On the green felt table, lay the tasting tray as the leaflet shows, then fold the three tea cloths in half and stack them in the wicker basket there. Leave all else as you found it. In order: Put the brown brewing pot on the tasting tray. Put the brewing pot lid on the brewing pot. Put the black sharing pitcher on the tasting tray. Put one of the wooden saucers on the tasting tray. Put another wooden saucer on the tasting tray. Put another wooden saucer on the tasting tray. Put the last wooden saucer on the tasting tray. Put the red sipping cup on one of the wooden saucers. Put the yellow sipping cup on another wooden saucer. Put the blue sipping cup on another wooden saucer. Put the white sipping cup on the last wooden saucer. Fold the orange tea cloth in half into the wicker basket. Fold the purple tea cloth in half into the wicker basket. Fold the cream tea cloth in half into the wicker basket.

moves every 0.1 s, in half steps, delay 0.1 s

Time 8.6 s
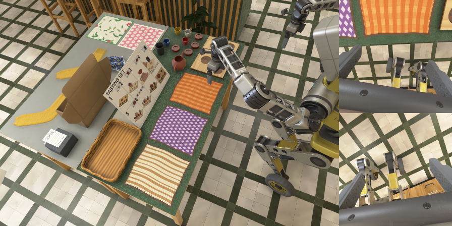C558 R643748508500600500565500576110e712705524 L538747451500600500565500576110e569704387

hold
B501500505
B503500517
B506500533
R498500499 L499500497 B509500549
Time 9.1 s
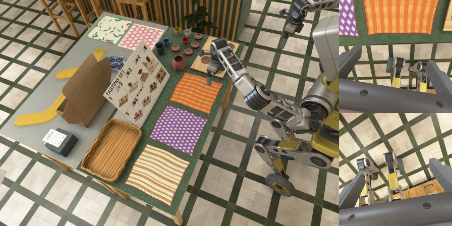C558 R638748507500600500561500579110e706705526 L535747445500600500561500579110e569704383

L499500497 B511501561
R496500498 B512501568
L499500497 B512501570
B512501567
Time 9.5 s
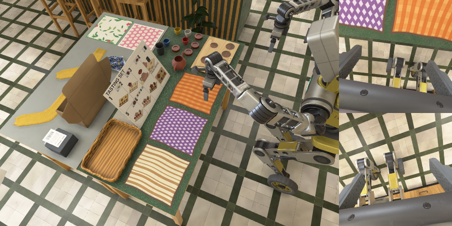C558 R613748499500600500543500590110e679705533 L526747417500600500542500591110e573704365

L500500500 B511501560
B509500549
R502500501 B506500535
L501498503 B503500519
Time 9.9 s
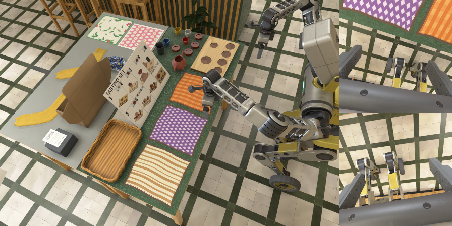C558 R600748493500600500531500595110e658705534 L524747400500600501531499595110e577704353

B505500504
R503500504 L501500503 B516500495
B533500490
B547500487
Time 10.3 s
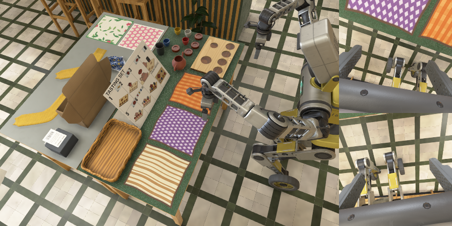C558 R595748495500600500531500595110e652706537 L518746403500600501531500595110e571704355

R496502500 B554499486
B554499486
B548499487
B537500490
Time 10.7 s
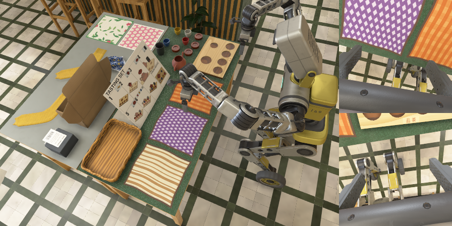C558 R576748506500600500535500594110e636706544 L496747416500600500535500594110e547704367

B522500494
L503498499
hold
hold
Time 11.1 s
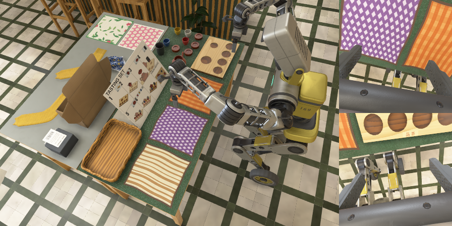C558 R572748508500600500536500593110e632706546 L491747420500600500536500593110e541704370

hold
hold
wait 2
B507500499
B521500497
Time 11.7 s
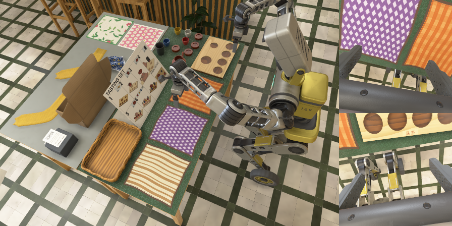C558 R572748508500600500536500593110e631706547 L491747420500600500536500593110e541704370

B536500494
B549500492
B556499491
B558499491
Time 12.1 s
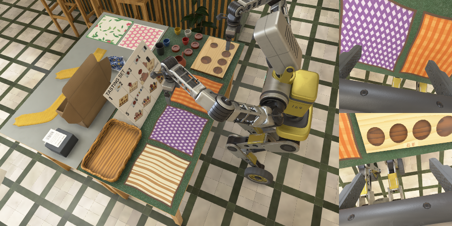C558 R558748515500600500538500593110e616706554 L476746428500600501538500593110e522704379

B555500491
B547500493
B534500495
B518500497
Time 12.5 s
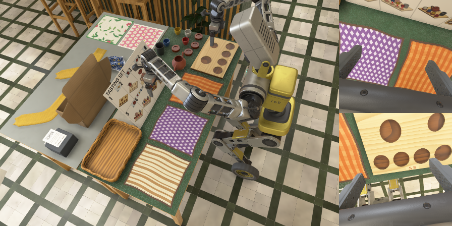C558 R539749525500600500540500592110e600706561 L455747441500600500540500592110e502704389

hold
hold
hold
hold
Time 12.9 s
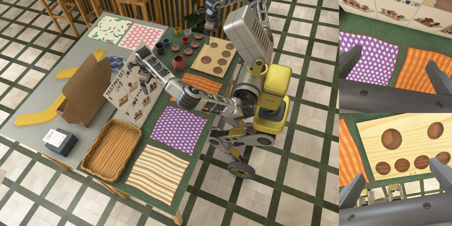C558 R538748526500600500540500591110e599706562 L453747442500600500540500592110e501704389

hold
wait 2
R497502496497500501500
R496502491495500502500
R495504484494500503500
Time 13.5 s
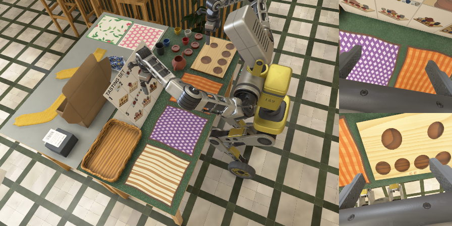C558 R537749526500600498540502591110e599706562 L453747442500600500540500592110e501704389

R492506477491500504500e499496497
R488508471486500504500e500494496
R485508465483500507500e499496497
R483508459480500508500
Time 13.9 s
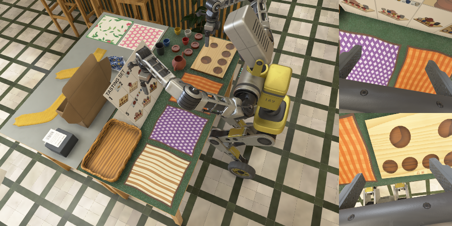C558 R535750520496599489540512591110e599705562 L453747442500600500540500592110e501704389

R480508451477502510500e498500499
R479506446474502511500e501496498
R476502442469504511500e499496497
R475500440468506510500e498498499
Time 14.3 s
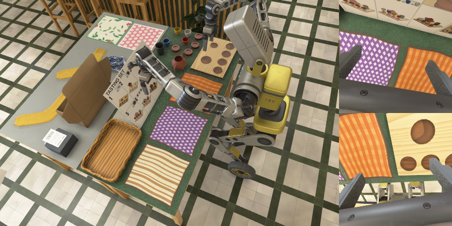C558 R531751510489596474540528587110e598705561 L453747442500600500540500592110e501704389

R473496436465510511500e499498497
R469490434464512513500e499498497
R466486437461514513500e498498499
R464482440459518513500e498498499
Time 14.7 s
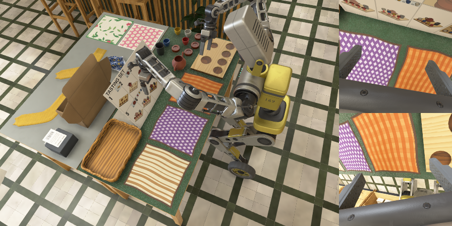C558 R525750496479585451543553573110e598704561 L453747442500600500540500592110e501704389

R459476445458522512500e498498499
R455472452458526512500e498498499
R450468462456530511500e498498499
R447468472456534511500e499498497
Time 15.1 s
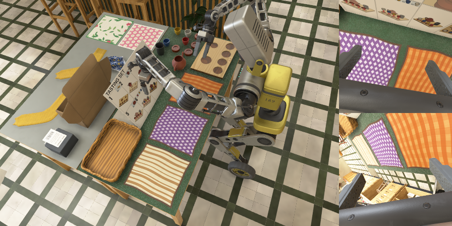C558 R516745485462564433548575545110e597703560 L453747442500600500540500592110e501704389

R444468486458540512500e499498497
R440468502459544510500e499498497
R438472519460548508500e496498498
R438478535461552505500
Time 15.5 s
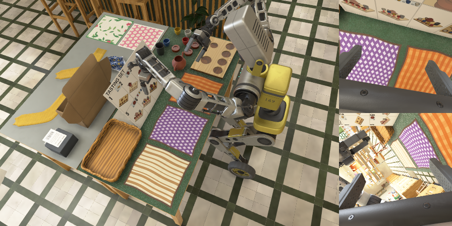C558 R503738483438539432549587505110e596703560 L453747442500600500540500592110e501704390

R440478550459558501500
R442474562446566494500e495492493
R444466572427572484500
R452464574408572477500
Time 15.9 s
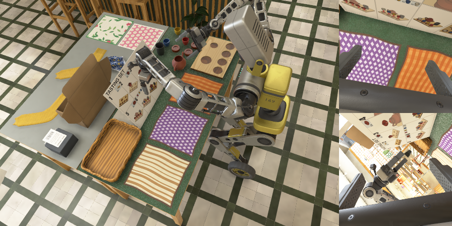C558 R491733494413521456542578453110e595701558 L453747442500600500540500592110e501704390

R464464569399568476500e490488488
R475472559398562480500e490486485
R484478552399558485500e490486485
R491488552401558486500e489488487
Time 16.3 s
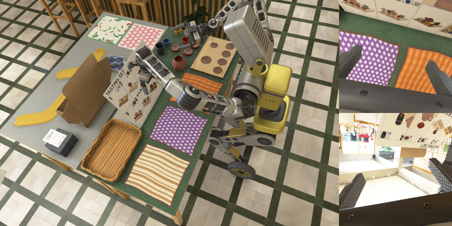C558 R483726510402516493508506401110e593699556 L453747442500600500540500592110e501704390

R497498553403560487500e486490488
R504514552403564487500e481492490
R507532551411564485500e475498491
R510550546423562480500e468508497
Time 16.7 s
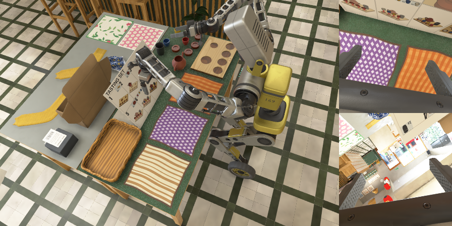C558 R484727519406528519469448421110e589697554 L453746442500600500540500592110e501704389

R512562538435556473500e463516501
R517568532445550467500e464522504
R525568529452544463500e470526509
R538562527457542462500e478526511
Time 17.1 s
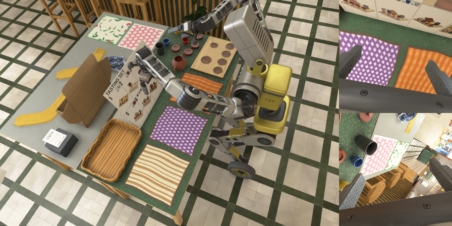C558 R487742528430563534429434475110e582702555 L453747442500600500540500592110e501704389

R548550525461538462500e488524514
R556540523463536463500e497522514
R560530520467532464500e501520514
R561522514469528465500e504518514
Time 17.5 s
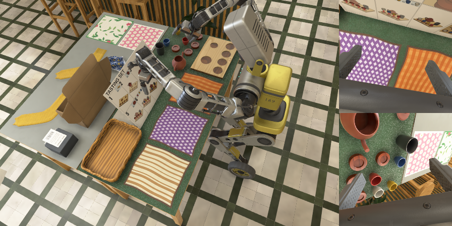C558 R497751533456585529413452509110e581707558 L453747442500600500540500592110e501704389

R559514508472524467500e507516513
R556508505476520469500e508512511
R552502500476516472500e506512510
R546500499478512477500
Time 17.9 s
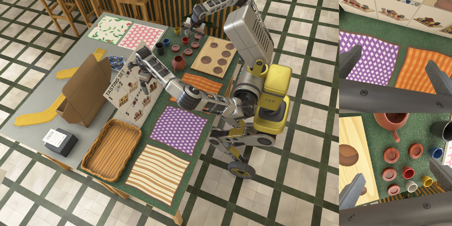C558 R510753534481597516408477532110e583710560 L453747442500600500540500592110e501704390

R538498497481510481500
R530496498484508483500
R524496497488506485500
R517498498492504489500
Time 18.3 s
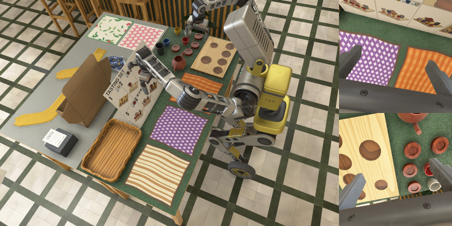C558 R517753534496600503408495540110e584711562 L453747442500600500540500592110e501704390

R512498499494502495500
hold
hold
R501500498
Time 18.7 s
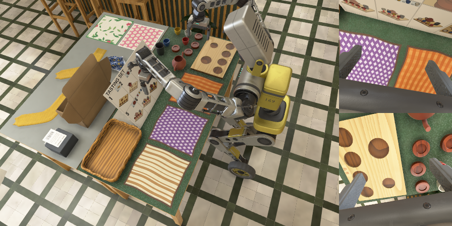C558 R520752533500600500409500541110e584712562 L453747442500600500540500592110e501704390

hold
hold
hold
R475516491
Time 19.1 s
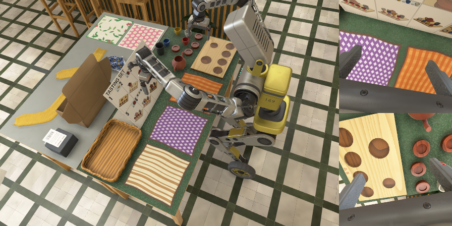C558 R520752533500600500409500541110e584712562 L453747442500600500540500592110e501704390

R451530481
R442540474
R443538475
R445538476
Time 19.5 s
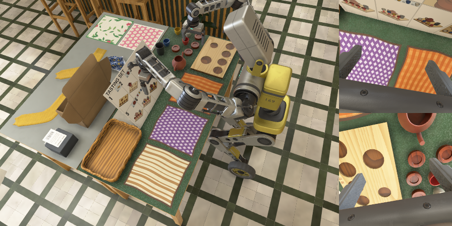C558 R509760528500600500409500541110e574713558 L453747442500600500540500592110e501704390

R444536477
R444536477
R444538477
R443538475
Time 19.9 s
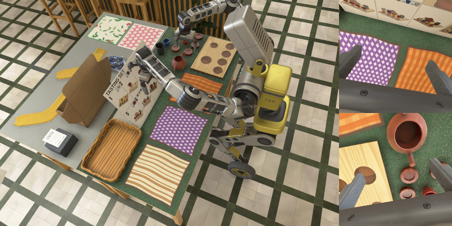C558 R497768524500600500409500541110e563717552 L453747442500600500540500592110e501704390

R447536477e453512464
R463534485
R480530492
R490528497
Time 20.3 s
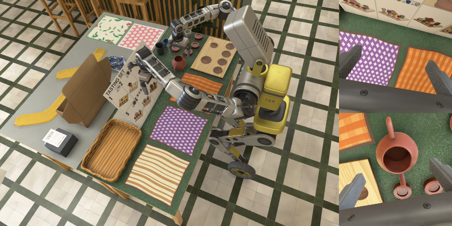C558 R489775520500600500409500541110e555720547 L453747442500600500540500592110e501704390

R491530495
R495534497
R498538499
R500538500
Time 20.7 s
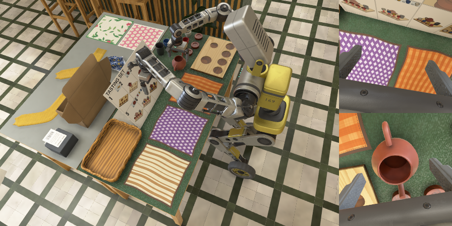C558 R487782519500600500409500541110e554723547 L453747442500600500540500592110e501704390

R502538501
R500538500
R500538500e496510500
R500540500
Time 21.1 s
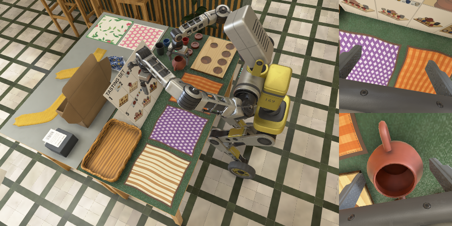C558 R487790519500600500409500541110e553727548 L453747442500600500540500592110e501704390

R500536500
R501522503
R500508500
hold
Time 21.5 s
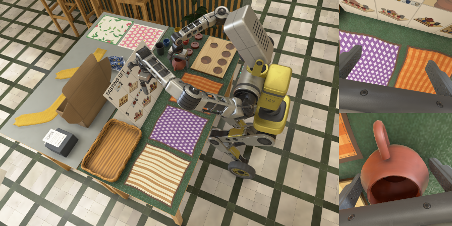C558 R487795520500600500409500541110e553729548 L453747442500600500540500592110e501704390

hold
R500498500501500498494
hold
R500500500500500500500
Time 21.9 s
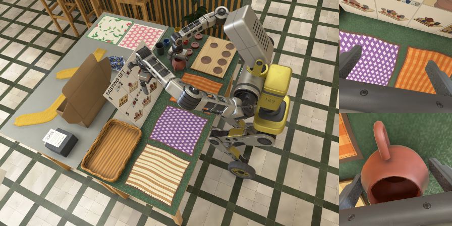C558 R487795519501600500409500541104e552729548 L453747442500600500540500592110e501704390

R500500500500500500494
hold
R500500500500500500494
hold
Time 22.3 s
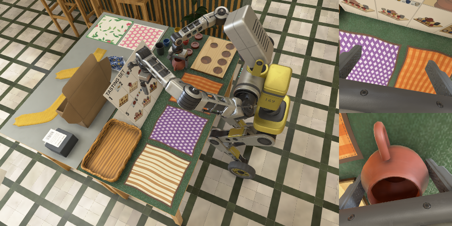C558 R487795519500600500409500541092e552729548 L453747442500600500540500592110e501704390

R499500502500500500494
hold
R500500500
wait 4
R503500499
hold
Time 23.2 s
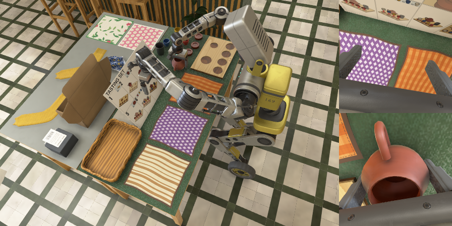C558 R487795520500600500409500541092e553729548 L453747442500600500540500592110e501704390

hold
hold
R500486500
R500472500
R504464500
